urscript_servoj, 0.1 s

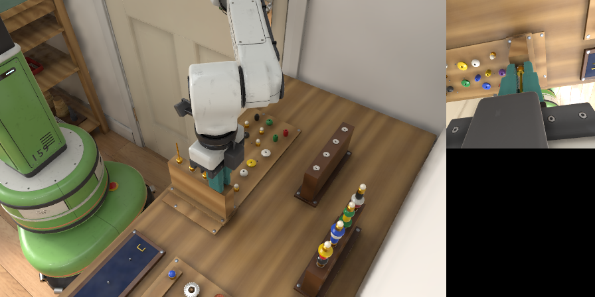R joints -51 70 100 99 -68 -84 -48, 758 -28 107, 0 0 -100, -6 -100 0, 10. Torso joints 571. Base. Camera 1015 -381 688, -38 55 -75, 84 54 -3
servoj([-0.8825, 1.2170, 1.7489, 1.7274, -1.1890, -1.4640, -0.8369])
rq_move(227)
set_torso([0.571])
set_base([0.000, 0.000, 0.0000])

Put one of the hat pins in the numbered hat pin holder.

servoj([-0.8860, 1.2304, 1.7335, 1.7467, -1.2034, -1.4822, -0.8446])
rq_move(255)
set_base([0.000, 0.000, -0.0001])
